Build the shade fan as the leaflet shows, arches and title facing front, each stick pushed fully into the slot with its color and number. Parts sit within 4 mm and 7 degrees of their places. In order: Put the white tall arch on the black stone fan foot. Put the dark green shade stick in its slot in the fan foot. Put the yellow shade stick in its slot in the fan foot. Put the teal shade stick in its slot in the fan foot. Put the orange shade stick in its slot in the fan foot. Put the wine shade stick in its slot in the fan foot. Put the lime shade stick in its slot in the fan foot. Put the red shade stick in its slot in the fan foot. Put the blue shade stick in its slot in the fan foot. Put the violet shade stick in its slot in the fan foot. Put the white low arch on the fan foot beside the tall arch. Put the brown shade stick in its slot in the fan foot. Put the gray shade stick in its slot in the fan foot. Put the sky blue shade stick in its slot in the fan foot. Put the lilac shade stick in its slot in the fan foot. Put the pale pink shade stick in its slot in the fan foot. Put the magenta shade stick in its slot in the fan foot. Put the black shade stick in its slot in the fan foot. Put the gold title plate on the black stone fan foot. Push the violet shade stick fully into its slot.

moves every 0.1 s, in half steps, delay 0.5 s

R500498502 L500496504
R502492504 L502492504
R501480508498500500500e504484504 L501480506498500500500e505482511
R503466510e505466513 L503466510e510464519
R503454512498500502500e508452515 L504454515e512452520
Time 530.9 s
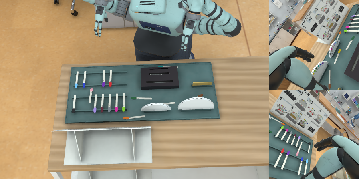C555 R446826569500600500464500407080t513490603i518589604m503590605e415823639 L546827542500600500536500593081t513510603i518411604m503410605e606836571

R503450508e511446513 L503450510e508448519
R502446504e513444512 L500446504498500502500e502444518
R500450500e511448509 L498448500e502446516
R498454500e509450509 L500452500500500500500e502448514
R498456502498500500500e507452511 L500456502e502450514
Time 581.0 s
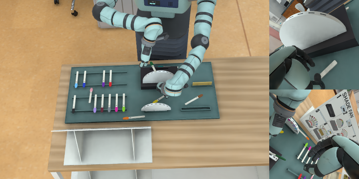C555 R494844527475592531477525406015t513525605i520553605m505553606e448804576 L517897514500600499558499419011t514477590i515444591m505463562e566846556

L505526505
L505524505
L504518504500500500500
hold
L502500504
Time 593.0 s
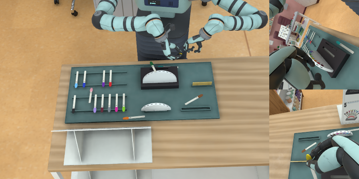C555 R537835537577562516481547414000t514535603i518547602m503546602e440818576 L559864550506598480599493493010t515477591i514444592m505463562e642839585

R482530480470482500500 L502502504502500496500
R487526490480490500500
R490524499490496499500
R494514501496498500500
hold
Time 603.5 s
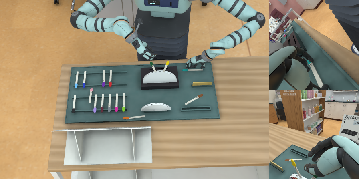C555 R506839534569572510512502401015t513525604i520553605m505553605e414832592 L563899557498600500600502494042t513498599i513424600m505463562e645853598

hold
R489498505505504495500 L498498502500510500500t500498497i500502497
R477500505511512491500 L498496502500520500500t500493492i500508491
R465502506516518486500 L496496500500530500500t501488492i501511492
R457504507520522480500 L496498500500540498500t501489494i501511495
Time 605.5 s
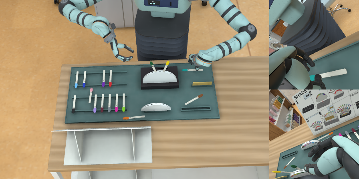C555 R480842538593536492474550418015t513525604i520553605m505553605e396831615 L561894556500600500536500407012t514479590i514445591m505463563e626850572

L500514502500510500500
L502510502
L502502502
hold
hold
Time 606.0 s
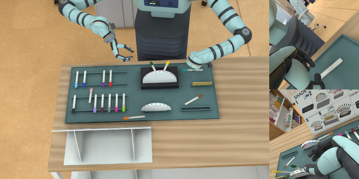C555 R480842538593536492474550418015t513525604i520553605m505553605e396831615 L560895555500600500497500400010t514477590i515444591m505463562e619849567

L500512502
L500526504
L502524504
L502518502
hold
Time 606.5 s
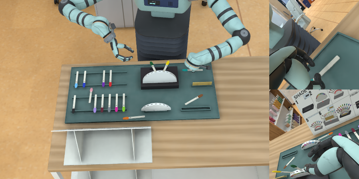C555 R480842538593536492474550418015t513525604i520553605m505553605e396831615 L560897555500600500496500400011t514477590i515444591m505463562e619850567

hold
hold
Lt501497500i500502501
Lt500495500i500504501
L502500500
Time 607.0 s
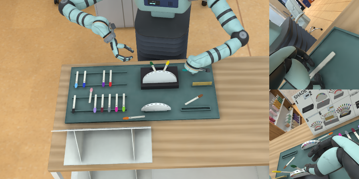C555 R480842538593536492474550418015t513525604i520553605m505553605e396831615 L560902556500600500496500400010t514477590i515444591m505463562e618854568

Li500504500
Li500505500
Lt500499500
R502498500 Lt500499500i500504500
Li500504501
Lt500497500
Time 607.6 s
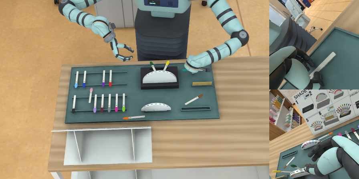C555 R480842538593536492474550418015t513525604i520553605m505553605e397831615 L560902556500600500496500400004t514472590i515447591m505463562e618854568

Li500504501
Lt500496500i500505500
Lt500501500i500501500
Lt501498498i501503498m500500499
Lm500500497
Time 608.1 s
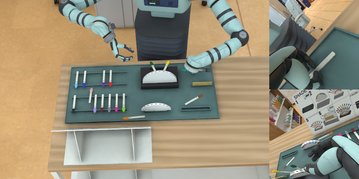C555 R480842538593536492474550418015t513525604i520553605m505553605e397831615 L560902556500600500496500400001t514470590i515451591m505463562e618854568

hold
Lm500500497
Lm500500497
hold
hold
hold
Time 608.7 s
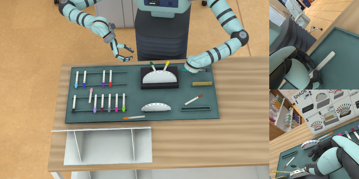C555 R480842538593536492474550418015t513525604i520553605m505553605e397831615 L560902556500600500496500400000t515470590i516451591m505463559e618854568

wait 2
L502492500
L502484500
L500478502498498502500
L500472504498496504500
L494456503493490507500
L486440500487484511500
L470424497482476516500t500497499m500500499
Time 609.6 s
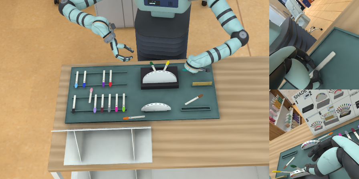C555 R480842538593536492474550418015t513525604i520553605m505553605e397831615 L561901555500600500496500400000t515470590i516452591m505463557e619853568

L453414492477470522500e504490498
L435414488475466523500e489498493
L423418487475464525500e474500483
L413428484475466525500e460506477
L405440483475466525500
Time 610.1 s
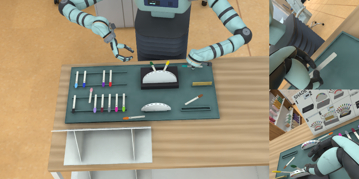C555 R480842538593536492474550418015t513525604i520553605m505553605e397831615 L556887555492599489509490401000t515470590i516452591m505463557e623848568

L397450482473464525500
L393462481473464527500
L389470481473466527500e416532480
L390476479473466525500e407534485
L397478482473468523500e410528492
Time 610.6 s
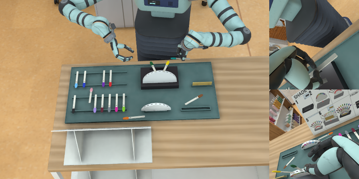C555 R480842538593536492474550418015t513525604i520553605m505553605e397831615 L534866549480590461544473415000t515470590i516452591m505463556e615848563

L409476487475472521500e418522496
L433476490480478518500
L454480495486484514500
L478488499493492507500
L496494502496498502500
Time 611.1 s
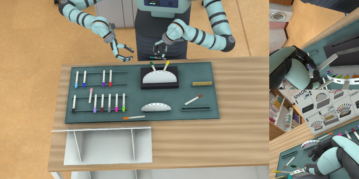C555 R480842538593536492474550418015t513525604i520553605m505553605e397831615 L507859543479574436573468439000t515470590i516452591m505463556e592853558

hold
hold
hold
hold
R508506501503502494500
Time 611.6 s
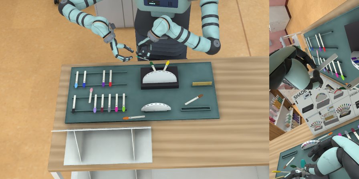C555 R480842538593536492474550418015t513525604i520553605m505553605e397831615 L493854540482563424585470456000t515470590i516452591m505463556e581854557

R514514502505506491500
R520512500505506493500 L502498500
R524508499504504496500
R528506499502502498500
R526506499
R516502502
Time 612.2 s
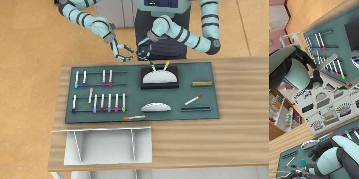C555 R481844538594532491474553419015t513525604i520553605m505553605e397833615 L493854540482562424585470456000t515470590i516452591m505463556e581854557

R506498503
hold
hold
Rt500504500i499497499m499497499
Rt500504499
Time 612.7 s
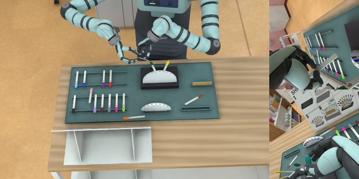C555 R487846537595530490474555421015t513525604i520553605m505553605e399835611 L493854540482562424585470456000t515470590i516452591m505463556e581854557

Rt500505499i499497499m499497499
Rt501505499i499497499m499497499
Ri499497499m499497499
Rt501504500i499497499m500497499
Rt501504499i499497498m500497498
Rt501504499i500497499m500497498
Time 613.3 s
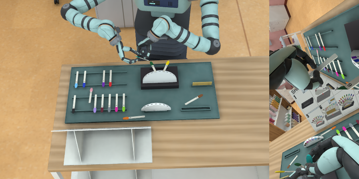C555 R487846537595531490474555421008t513530604i519550604m504550604e399835611 L493854540482562424585470456000t515470590i516452591m505463556e581854557

Rt501505499i500497499m500497499
Rt500505498m500497498
Ri500497498m500497498
hold
Ri500497499m500498499 Li500502500
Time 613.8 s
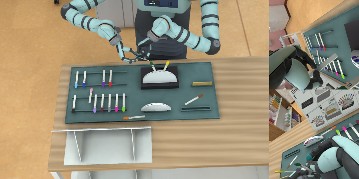C555 R487846537595531490474555421000t514534603i518547603m504547602e399835611 L493854540482562424585470456000t515470590i516452591m505463556e581854557

Lt500499500i500501500
Lt500501500i500499500
Lt500502500
Lt500503500i500497500
Lt500506500i499494500m500500502
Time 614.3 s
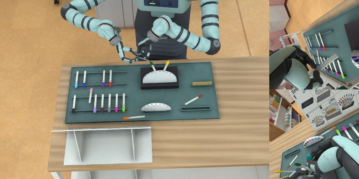C555 R487846537595531490474555421000t514534603i518546602m503545602e399835611 L493854540482562424585470456000t515470590i516452591m505463556e581854557

Li499494500m500500504
Lm500500505
Lm500500504
hold
L502496504
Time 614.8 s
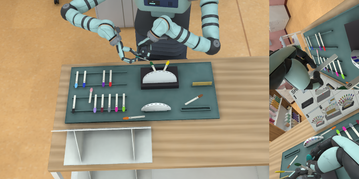C555 R487846537595531490474555421000t514534603i518546603m503545602e399835611 L493854540482562424585470456006t515474590i515447591m505463557e581854557

L505488513m500500501
L508480521
L507478525502496502500
R504496502498500500500 L509478525504492504500
R505494509492496501500 L516472522507486507500
R508488517484492500500 L526464517511476509500
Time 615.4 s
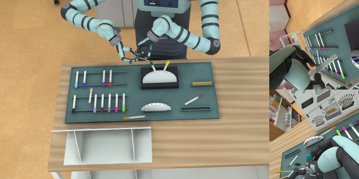C555 R487846537595531490474555421000t514534603i518546603m503545602e399835611 L493853541482562424585470456010t515477590i515444591m505464562e581854557

R513482530474486499500 L542460505515468512500
R514480536468482500500 L553458492516462514500e533472494
R514484522462480500500 L559460481516460516500
R514492500458478499500 L559464475516460516500
R509506475458476499500 L555468474516464514500
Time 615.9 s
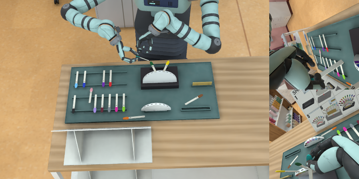C555 R487846538595530491475551418000t514534603i518546603m503545602e399836612 L496848546486565425589476462010t515477590i515444591m505464562e582848555

R501518456458478499500e526558485 L549470480515468512500
R497520457464482500500e530562483 L536476486511476509500
R498516468470486498500e530554485 L525482495507484505500
R504516482480492500500e523540491 L512488499504492502500
R509518495
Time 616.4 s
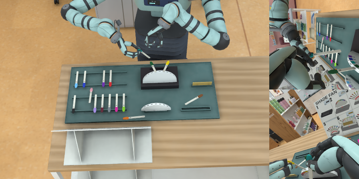C555 R491843541596528500495516401000t514534603i518546603m503545602e399844615 L513837542503576435600494498010t515477590i515444591m505464562e594839554

R508510501498500500500 L502498504
R504500502
hold
hold
R504502504504506502500
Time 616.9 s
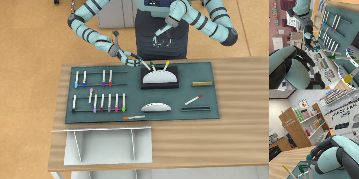C555 R491849533596528504506493400000t514534603i518546603m503545602e405856613 L519834539507580441599499511010t515477590i515444591m505464562e599835554

R507508505507512505500
R507508505509512505500 L502496502
R505506505507512505500
R505504505504508502500e498492498
R506502503
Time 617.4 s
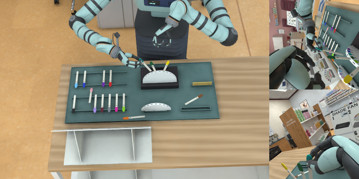C555 R491850533596529501503495400000t514534603i518546603m503545602e405856613 L519834539507580441599499511010t515477590i515444591m505464562e599835554

R504500502
R504502502
R504502500
R506502501
R506504503
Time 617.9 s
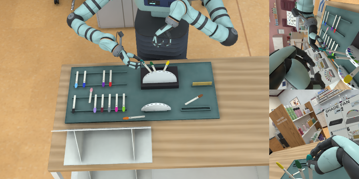C555 R493852533595531496496500400000t514534603i518546603m503545602e403853613 L519834539507580441599499511010t515477590i515444591m505464562e599835554

R506504503
R504502502
hold
hold
hold
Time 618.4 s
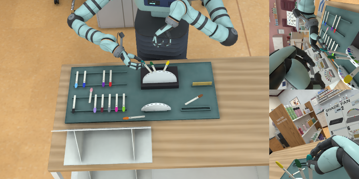C555 R493854533595531496496500400000t514534603i518546603m503545602e404854613 L519834539507580441599499511010t515477590i515444591m505464562e599835554

R504500502
R506506503
R508510501
R510512501
R508510503
R506508503
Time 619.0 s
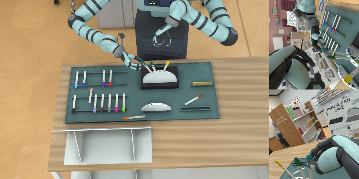C555 R494855533595531496496500400000t514534603i518546603m503545602e404855613 L519834539507580441599499511010t515477590i515444591m505464562e599835554

R506504503
R504500502
R504498502
hold
hold
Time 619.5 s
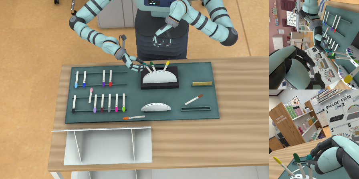C555 R495859533595531496496500400000t514534603i518546603m503545602e406857612 L519834539507580441599499511010t515477590i515444591m505464562e599835554

R502498502t500503498i500498499
R500498502t500501500i500499500m500499500
R488494503t500499500i500501500m500501500
R475488503t500499500i500502500m500502500
R469484504502500504500t500499500i500502500m500502500
R470488502501498512500m500501500
R469500490501496524500t500495500i500503501m500502501
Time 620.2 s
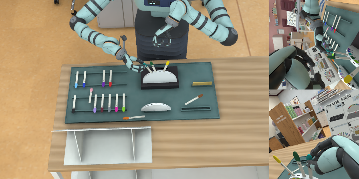C555 R495859533595531496496500400000t514534603i519546602m503545602e406858613 L519834539507580441599499511010t515477590i515444591m505464562e599835554

R470512480502496534500t499494501i501503502m501504502
R473522473501496540500t499494501i501504502m501505503
R477528469501494540500m502504502
R483522476502496534500t500497501i501502501m501503502
R488512484501498524500m501502501
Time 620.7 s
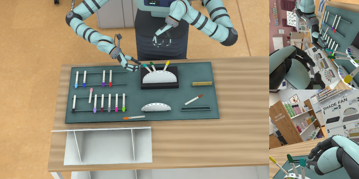C555 R487858532592540498497500400003t514532603i519549603m503547602e401849614 L519834540507580441599499511010t515477590i515444591m505464562e599835554

R495504493501498512500
hold
R500498504500500502500
hold
R502496502i500501500
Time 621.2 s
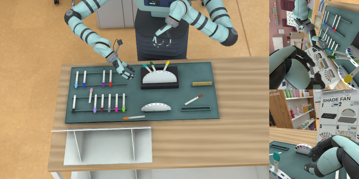C555 R480866525574568502502502400015t513525605i520553605m505553605e403842607 L519834539507580441599499511010t515477590i515444591m505464562e599835554

Rt500497501i500506501m500497498
Rt500486502i498517502m499488488
Rt500474501i497527501m499485473
Rt500469498i495528498m499487465
Rt500477496i495520496m501494473
Rt500487497i495510497m501498486
